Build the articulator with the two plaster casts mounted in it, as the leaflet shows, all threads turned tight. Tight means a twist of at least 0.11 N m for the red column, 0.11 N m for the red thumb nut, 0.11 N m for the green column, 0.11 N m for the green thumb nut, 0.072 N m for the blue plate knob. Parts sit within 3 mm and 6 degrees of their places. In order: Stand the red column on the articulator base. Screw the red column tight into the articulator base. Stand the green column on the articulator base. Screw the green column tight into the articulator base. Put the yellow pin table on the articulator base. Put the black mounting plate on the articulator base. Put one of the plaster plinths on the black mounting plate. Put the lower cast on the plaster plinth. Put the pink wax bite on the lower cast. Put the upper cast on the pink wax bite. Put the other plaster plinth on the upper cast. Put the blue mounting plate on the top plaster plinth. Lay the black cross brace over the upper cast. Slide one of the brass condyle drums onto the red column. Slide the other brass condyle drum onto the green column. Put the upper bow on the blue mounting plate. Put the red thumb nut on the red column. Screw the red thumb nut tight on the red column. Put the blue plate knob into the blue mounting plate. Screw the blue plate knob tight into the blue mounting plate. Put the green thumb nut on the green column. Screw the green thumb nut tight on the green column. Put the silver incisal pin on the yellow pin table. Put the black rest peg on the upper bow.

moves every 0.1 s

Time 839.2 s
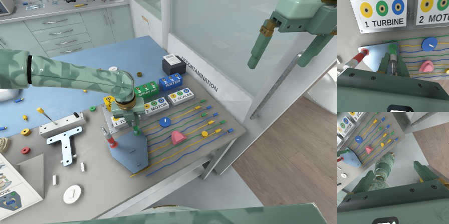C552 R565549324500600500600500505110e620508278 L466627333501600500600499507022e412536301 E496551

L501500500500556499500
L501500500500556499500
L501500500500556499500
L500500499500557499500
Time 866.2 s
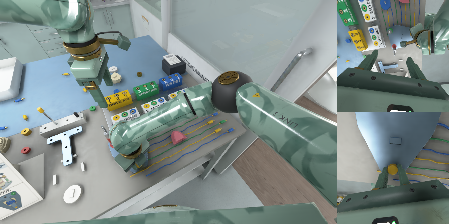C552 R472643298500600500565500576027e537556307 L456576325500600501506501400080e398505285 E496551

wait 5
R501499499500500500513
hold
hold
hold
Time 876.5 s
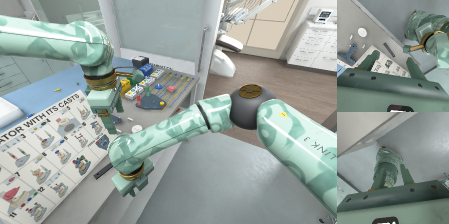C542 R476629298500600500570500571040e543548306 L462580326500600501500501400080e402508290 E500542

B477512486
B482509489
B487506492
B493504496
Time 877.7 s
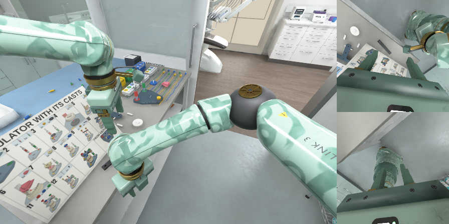C542 R476630298500600500570500571040e543548305 L462580326500600501500501400080e402508289 E500542

B481531477
B480533476
B478535474
B477536473
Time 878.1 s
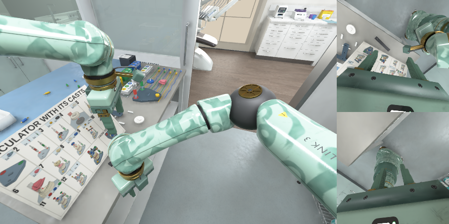C542 R476630298500600500570500571040e543548305 L462580326500600501500501400080e402508289 E500542

B477537473
B477538473
B477538473
B477537473
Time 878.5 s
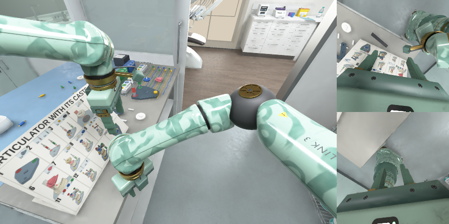C542 R476630298500600500570500571040e543548306 L462580326500600501500501400080e402508290 E500542

B478535474
B480533476
B481531477
B482528479
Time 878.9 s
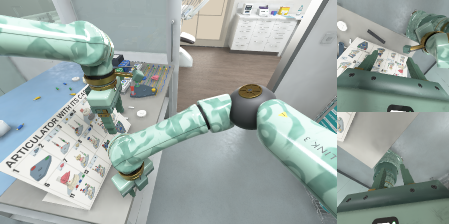C542 R476630298500600500570500571040e543548306 L462580326500600501500501400080e402508290 E500542

B484524482
B487520485
B490516488
B492513491
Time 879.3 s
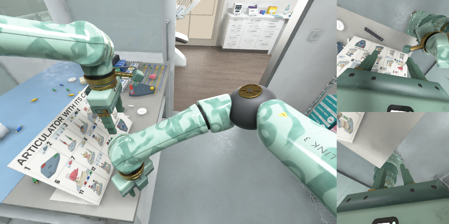C542 R477629298500600500570500571040e543548306 L462580326500600501500501400080e402508290 E500542

B495509494
hold
hold
hold
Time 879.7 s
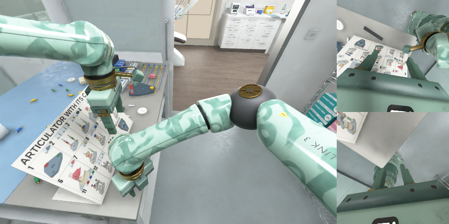C542 R477630298500600500570500571040e543548306 L462580326500600501500501400080e402508290 E500542

L499491500500501500500
L491483500
L475478501500503500500
L459478503500505500500
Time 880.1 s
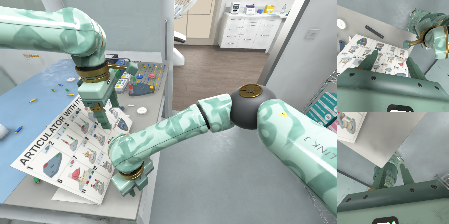C542 R476630298500600500570500571040e543548306 L457574326501600501498501400080e398507286 E500542

L446485505500506500500
L440494505500506501500
L438498505500507501500
L438499505500507501500
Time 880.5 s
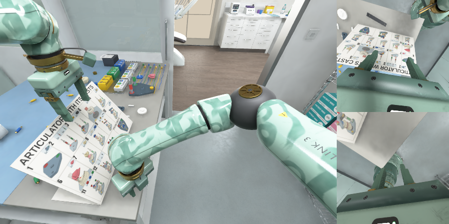C542 R477630298500600500570500571040e543548306 L432570329501600501488501401080e384513275 E500542

L439500505499507501500e478515478
L439500505499508501500e483512481
L438500506500509501500
L439501505500509501500
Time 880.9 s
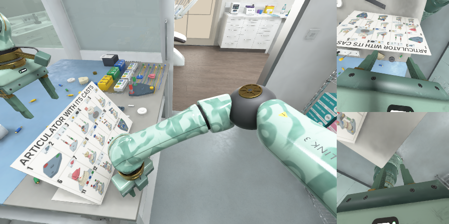C542 R477630298500600500570500571040e543548306 L406570332501600500476500403080e375519266 E500542

L438503505500509501500
L439507505500509502500
L441515505500508502500
L446523505500508501500
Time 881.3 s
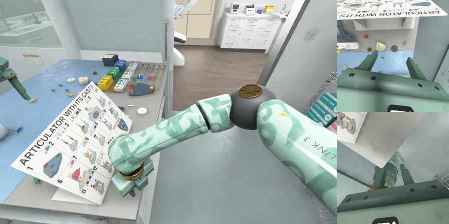C542 R477630298500600500570500571040e543548306 L379573334501600500463500407080e371526263 E500542

L453534504501509501500
L460545503501509501500e498517502
L471552502500508501500e500516505
L481557502500508501500e501518506
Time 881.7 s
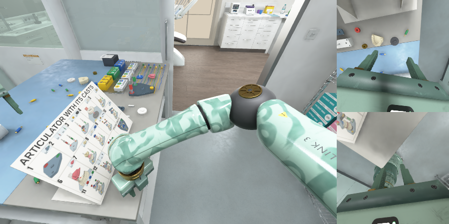C542 R477630298500600500570500571040e543548306 L362591336501600499451500413080e371533265 E500542

L490561501501508501500e502519506
L496560500501508501500
L499561500501507501500
L501561500501506501500
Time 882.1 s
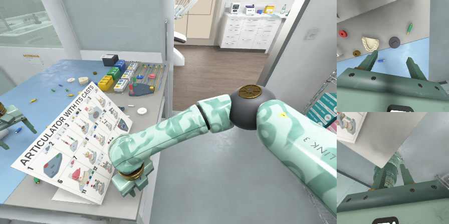C542 R477630298500600500570500571040e543548306 L359618336501600499441500419080e373542269 E500542

L501556500500505501500
L501546500500504501500
L501533500501503500500
L501520499
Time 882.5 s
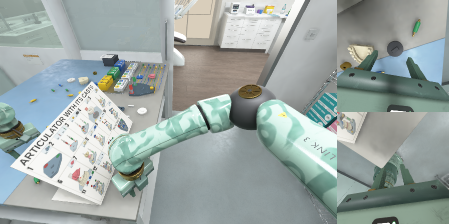C542 R477630298500600500570500571040e543548305 L359638336500600499436500423080e377552273 E500542

L500509499
hold
hold
hold
hold
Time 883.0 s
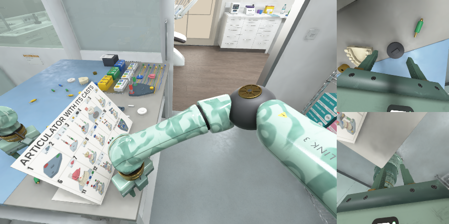C542 R477630298500600500570500571040e543548305 L359641336500600500436500423080e377554274 E500542

L499505497
L498511495
L499518495
L500521497e506509506
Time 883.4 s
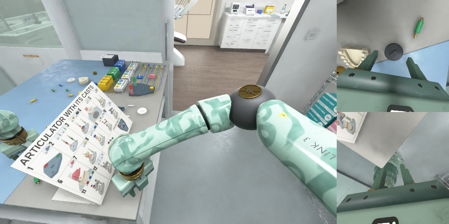C542 R477630298500600500570500571040e543548306 L358646334500600500436500423080e378556274 E500542

L500518498500500501500
L500510500
L500504499
hold
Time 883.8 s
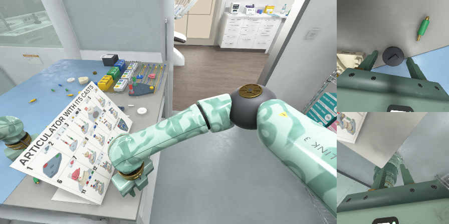C542 R476629298500600500570500571040e543548305 L358651334499600500436499423080e380558276 E500542

hold
L500500500500500500472
hold
hold
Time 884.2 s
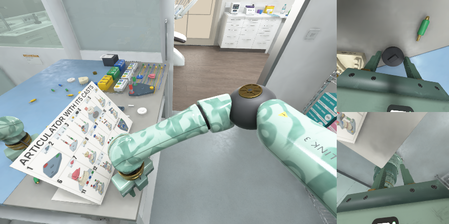C542 R477629298500600500570500571040e543548305 L358651334499600500436499423057e380559276 E500542

hold
hold
L501499500500500500492
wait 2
L500499499
L500498499
L500491500
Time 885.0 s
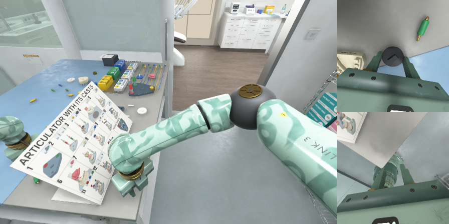C542 R477629298500600500570500571040e543548306 L358651334500600500436499423057e379558276 E500542

L500480500501498499500
L500464500503492498500
L501449501506486497500
L501442502507482495500
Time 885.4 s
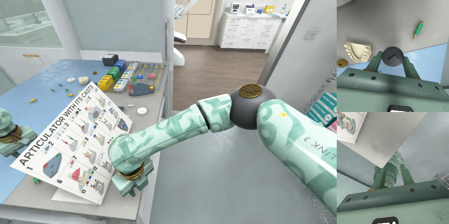C542 R477629298500600500570500571040e543548305 L359636334501600505446505416057e373549268 E500542

L501439502508480493500
L502438502508478492500e486479471
L503438502508476491500e489482472
L508438503509474489500e490487473
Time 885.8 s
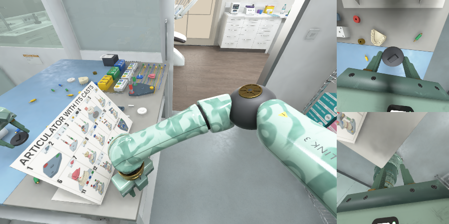C542 R477630298500600500570500571040e543548305 L359609335509598519477521405057e367540255 E500542

L514439503509474487500
L523444504508474486500
L533449505507474485500
L544457506507474483500
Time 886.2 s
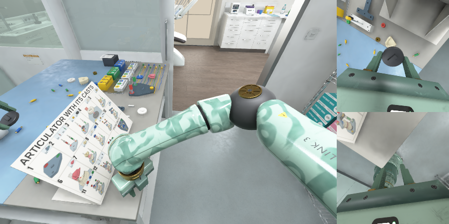C542 R477630298500600500570500571040e543548306 L369585337516592537521533408057e364538245 E500542

L552465507507475481500
L558476507506476481500
L561485507506477480500
L562493506505480480500
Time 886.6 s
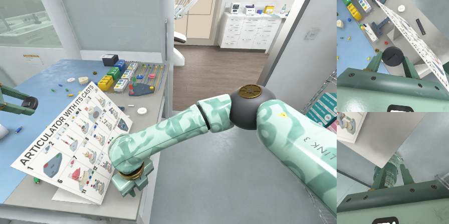C542 R477630298500600500570500571040e543548306 L393574340524582553562529427056e363539242 E500542

L563496506505481480500
L563498506504483481500
L562498505503485482500e504494518
L558499505503488484500e506492522
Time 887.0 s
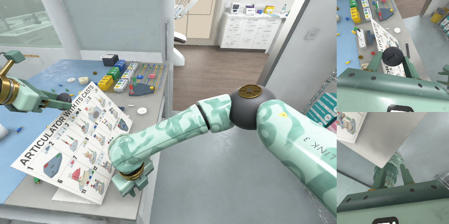C542 R477630298500600500570500571040e543548306 L420573342529571564585512448056e364538247 E500542

L549499504503491487500e507493523
L535499502502494491500e506496519
L521499501501497495500e504497512
L510499500500499497500
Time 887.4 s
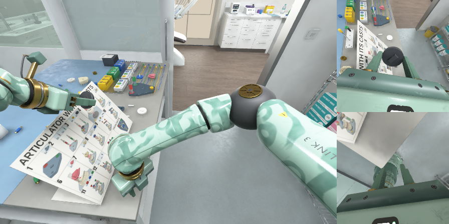C542 R476629298500600500570500571040e543548305 L436573343532565569590501457056e367535255 E500542

hold
hold
L500500500
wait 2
B501499500
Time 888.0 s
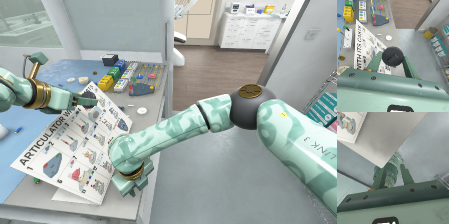C542 R476630298500600500570500571040e543548306 L436573344533564569590500457056e367535255 E500542

B503496501
B507490502
B512484503
B516480504
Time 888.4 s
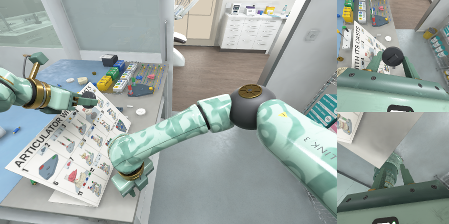C542 R477630298500600500570500571040e544548306 L437573344533564569590500457056e368535256 E500542

B518476505
B522471506
B524469507
B526466507
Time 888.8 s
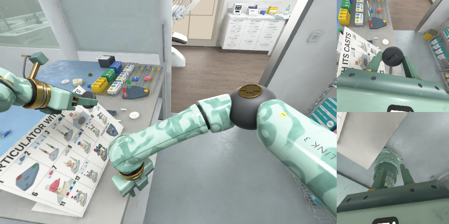C542 R477630298500600500570500571040e544548306 L437573344533564569590500457056e367535256 E500542

B527464507
B529462508
B529463508
B529462508
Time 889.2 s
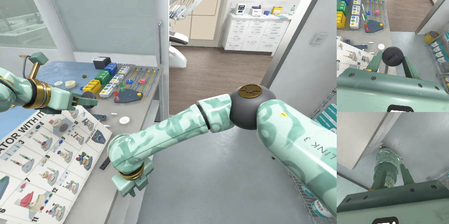C542 R476630298500600500570500571040e543548306 L436573344533565569590500457056e367535256 E500542

B528463508
B526466507
B523469506
B522471506
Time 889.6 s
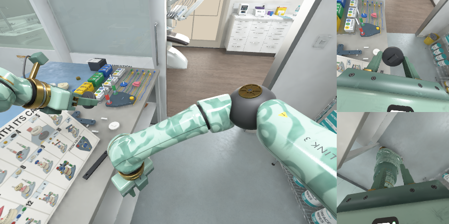C542 R476630298500600500570500571040e543548305 L436573344533565569590500457056e367535255 E500542

B519475505
B515480504
B512484503
B508489502
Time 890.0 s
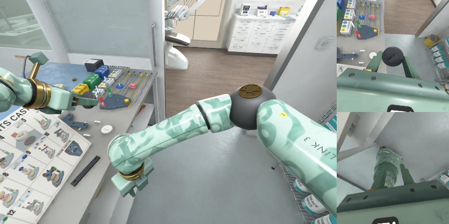C542 R476630298500600500570500571040e543548305 L436573344533565569590500457056e366535255 E500542

B504495501
hold
B502501501
B505501501
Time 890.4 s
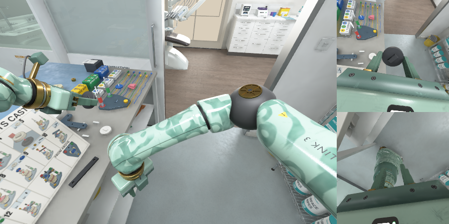C542 R477630298500600500570500571040e543548306 L436572344533564569590500457056e367535256 E500542

B508501501
B510501501
B512501502
B514501502
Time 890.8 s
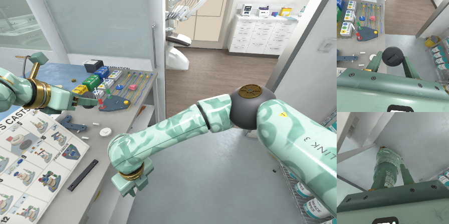C542 R476630298500600500570500571040e543548305 L436573344533565569590500457056e367535256 E500542

B517502502
B519503502
B521503503
B522502503
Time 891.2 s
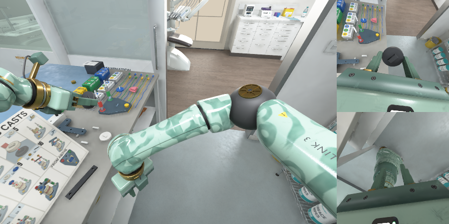C542 R477630298500600500570500571040e543548305 L436573344533565569590500457056e367535255 E500542

B523502504
B525503504
B527504504
B528503504
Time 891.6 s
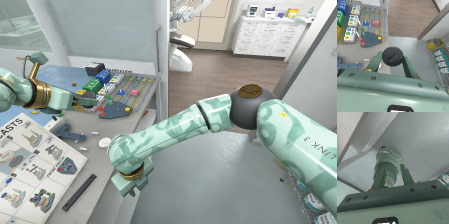C542 R476630298500600500570500571040e543548306 L436572344533564569590500457056e367535256 E500542

B529503504
B530504504
B529504504
B529503504
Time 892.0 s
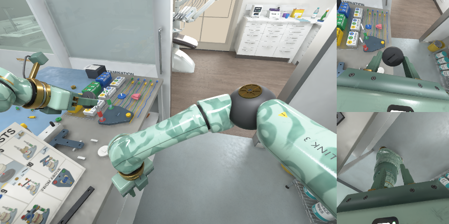C542 R476630298500600500570500571040e543548305 L436573344533565569590500457056e367535255 E500542

B530503504
B531504504
B530504504
B529503504
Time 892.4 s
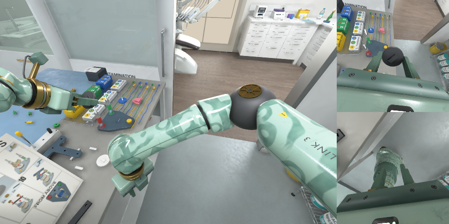C542 R476630298500600500570500571040e543548305 L436573344533565569590500457056e367535255 E500542

B529503504
B528504504
B526503504
B525503503
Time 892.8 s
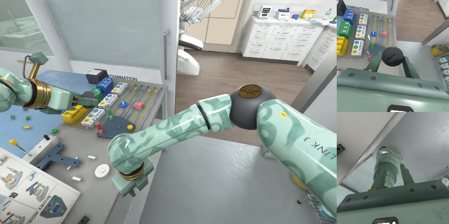C542 R477630298500600500570500571040e543548305 L436573344533565569590500457056e367535255 E500542

B525503503
B523503503
B520502503
B519502503
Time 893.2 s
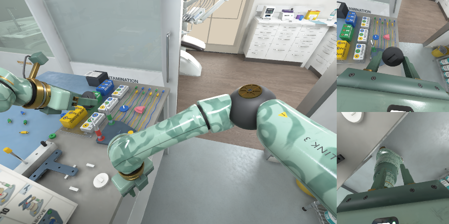C542 R477630298500600500570500571040e543548305 L436573344533565569590500457056e367535255 E500542

B517502503
B514502502
B512502501
B510501501
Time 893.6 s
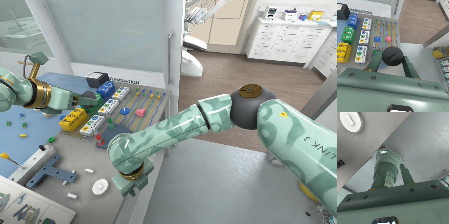C542 R477630298500600500570500571040e543548305 L436573344533565569590500457056e367535255 E500542

B508500501
L501499499 B505500501
B503501501
hold
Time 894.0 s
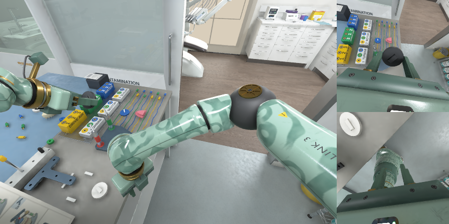C542 R476630298500600500570500571040e543548305 L436573344533565569590500457056e367535255 E500542

hold
hold
hold
hold
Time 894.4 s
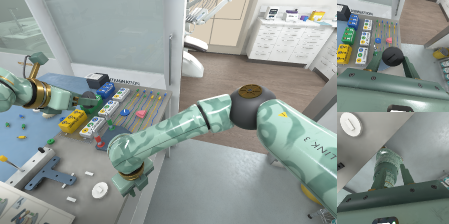C542 R476630298500600500570500571040e543548306 L436573344533565569590500457056e367535256 E500542

hold
L502500508
L504503519
L507512533
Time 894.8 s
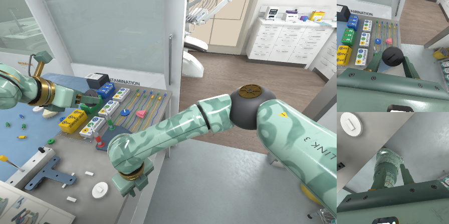C542 R477630298500600500570500571040e543548306 L437573348533565569590500457056e368534260 E500542

L508523542498499500500
L507537538487492497500
L505550527476483495500e530497546
L502554515468476496500e536496546
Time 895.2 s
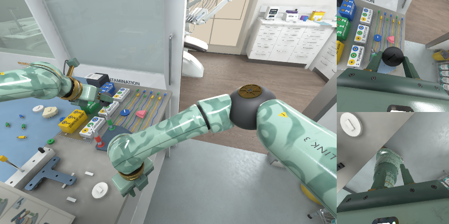C542 R477630298500600500570500571040e543548305 L440590364528576559595489470056e379534278 E500542

L500552504464472497500e540497543
L499552497464469500500
L498552495467468504500
L498555494472471506500
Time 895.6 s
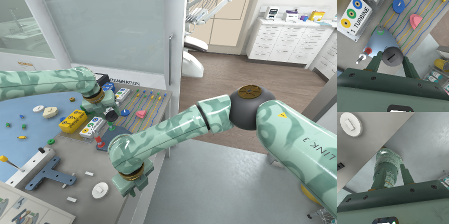C542 R477630298500600500570500571040e543548305 L439614364509598519596487524056e399536296 E500542

L499556494479477507500
L499553496489487505500
L499547498
L499533499
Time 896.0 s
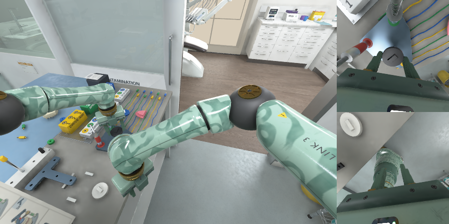C542 R476630298500600500570500571040e543548305 L439637363500600499589501546056e414551303 E500542

L499519500
L499509500
hold
L500499500500500500500
